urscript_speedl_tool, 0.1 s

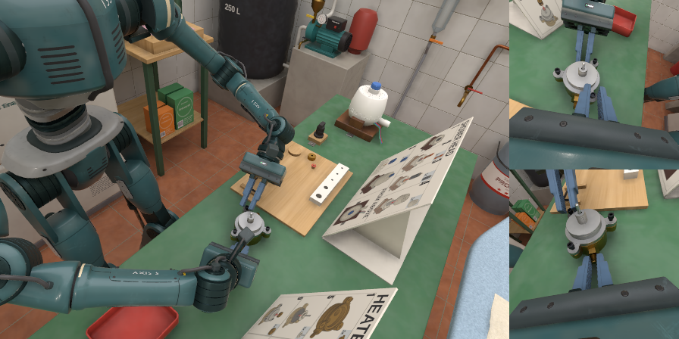R 43 634 398, 27 60 75, 94 0 -34, 11. L 53 593 505, -34 60 -72, -91 0 42, 14. Base. Camera 652, 8 68 73, 99 -12 0

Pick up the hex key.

speedl(in_tool([0.000, 0.000, 0.000, 0.00, 0.00, 0.00]), a=5) # right
rq_move(255) # right
speedl(in_tool([0.047, 0.000, -0.035, 0.00, 0.00, 0.00]), a=5) # left
rq_move(223) # left
set_base([0.000, 0.000, 0.00])
